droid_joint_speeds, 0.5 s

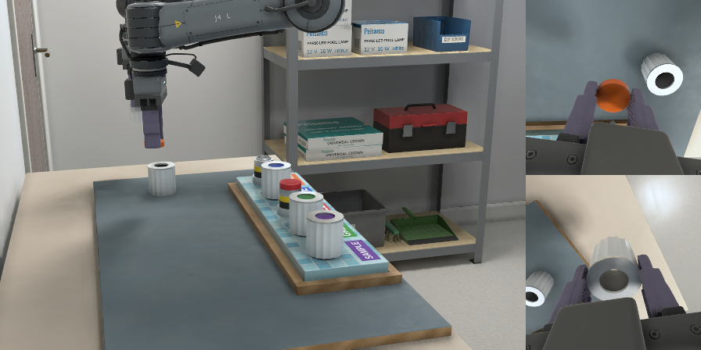R joints -13 0 -1 104 -17 -92 38, 352 -221 172, 0 -1 -100, -34 -94 1, 54. L joints 5 3 -22 84 -70 -85 79, 353 66 148, -1 -1 -100, -22 -98 1, 37. Torso joints 748. Base. Camera 467 1410 474, -22 -93 -29, -97 24 -1

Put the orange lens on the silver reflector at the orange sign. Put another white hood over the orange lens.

[0.00, 0.00, 0.00, 0.00, 0.00, 0.00, 0.00, 0.51, -0.50, 0.34, -0.36, 0.58, 0.44, 0.04, 0.50, 0.69, 0.000, 0.000, 0.000, 0.000]
